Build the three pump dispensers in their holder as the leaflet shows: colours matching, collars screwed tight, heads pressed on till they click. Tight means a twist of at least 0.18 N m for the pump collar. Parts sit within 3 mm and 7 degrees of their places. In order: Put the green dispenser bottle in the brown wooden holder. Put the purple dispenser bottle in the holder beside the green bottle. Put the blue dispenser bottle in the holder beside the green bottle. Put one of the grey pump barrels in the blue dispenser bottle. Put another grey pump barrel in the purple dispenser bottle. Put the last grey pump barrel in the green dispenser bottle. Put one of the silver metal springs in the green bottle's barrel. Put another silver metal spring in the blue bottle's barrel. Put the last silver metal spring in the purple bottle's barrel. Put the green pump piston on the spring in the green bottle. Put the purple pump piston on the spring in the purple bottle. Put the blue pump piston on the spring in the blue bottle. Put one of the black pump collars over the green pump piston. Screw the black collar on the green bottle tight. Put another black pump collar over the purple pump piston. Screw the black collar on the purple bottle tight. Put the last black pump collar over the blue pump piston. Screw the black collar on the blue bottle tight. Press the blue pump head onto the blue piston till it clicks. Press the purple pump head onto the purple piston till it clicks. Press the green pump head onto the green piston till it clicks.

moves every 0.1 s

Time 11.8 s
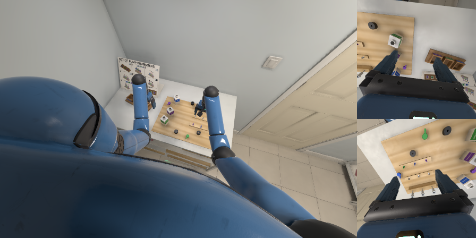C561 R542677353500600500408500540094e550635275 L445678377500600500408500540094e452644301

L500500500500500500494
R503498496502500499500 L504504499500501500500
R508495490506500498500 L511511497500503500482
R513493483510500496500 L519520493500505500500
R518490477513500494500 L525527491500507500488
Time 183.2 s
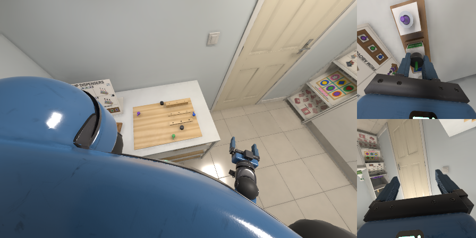C561 R584649298535534587407500537094e535634172 L348698352500600500451500413032e410630303

L500501500500550500500
L501500500500549500500
L501500500500550500500
L500501500500550500500
L500501500500550500500
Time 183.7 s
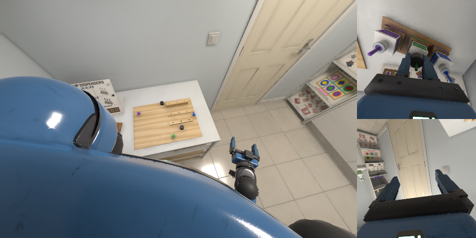C561 R584649298535534587407500537094e535634172 L348698352500600500401500489032e410630303

L501501500500550500500
L501501500500550499500
L500501500500550499500
L500501500500550499500
L501501499500546500500
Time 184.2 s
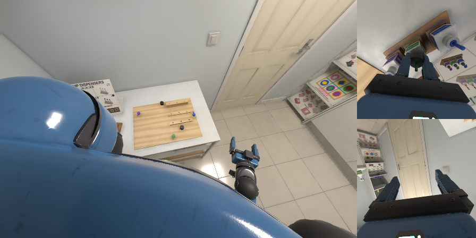C561 R584649298535534587407500537094e535634172 L347698352500600500434500575031e410630303

L501500499500529500505
hold
L500500500500503499505
L500500500500501500500
L501500500500501500505
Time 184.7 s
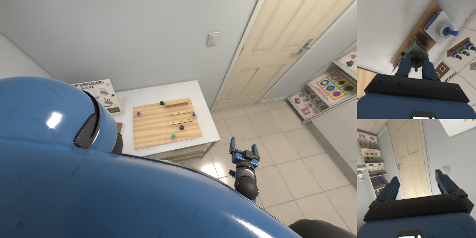C561 R584649298535534587407500537094e535634172 L347698352500600500454500589032e410630303

hold
hold
hold
hold
L500500500500501500515
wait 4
L500500500500500500500
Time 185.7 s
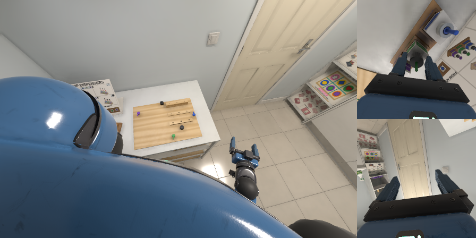C561 R584649298535534587407500537094e535634172 L348699352500600500455500589047e410630303

L500493499
L500481499
L500469500
L501459500
L511461500500499500500
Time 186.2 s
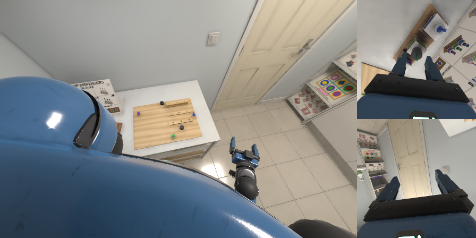C561 R584649298535534587407500537094e535634172 L348686352500600500455500589047e411631302

L528472500500498500500
L543487500499496499500
L551500501499495499500
L553509501500495500500
L554512500500495500500
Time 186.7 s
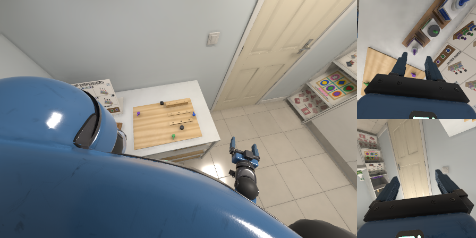C561 R584649298535534587407500537094e535634172 L370680352499600500449500586047e425641297

L554511500500495499500
L554510500500495499500
L554511500500495499500
L553511500500495499500
L554511500500495499500
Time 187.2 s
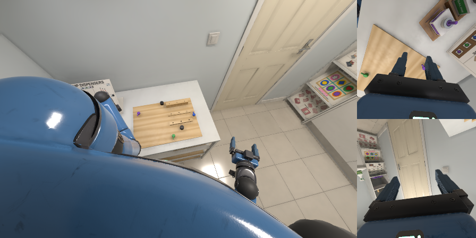C561 R584649298535534587407500537094e535634172 L400686352500600500440500580047e442648287

L554510500500495499500
L553510500500495500500
L553511500500495500500
L553511500500495499500
L553510500500495499500
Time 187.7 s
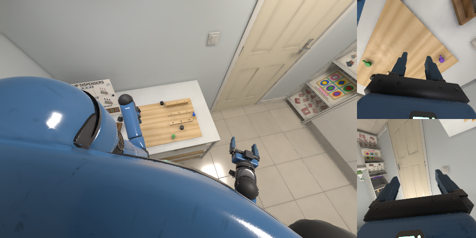C561 R584649298535534587407500537094e535634172 L426691352499600500434500575047e452651278

L553510500500495499500
L554510501500495499500
L554511501500495499500
L553511501500495499500
L553510500500495499500
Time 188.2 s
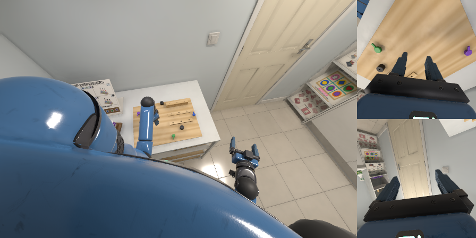C561 R584649298535534587407500537094e535634172 L458697352499600499426500567047e456651273

L554510500500495499500
L554510501500495499500
L554510501501495499500
L554510501500495499500
L554511501500495499500
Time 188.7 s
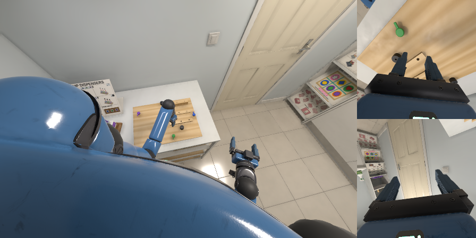C561 R584649298535534587407500537094e535634172 L488703352499600500420500560047e460651277

L550513501500496499500
L544518501500496499500
L531521501
L514520501
L503516501
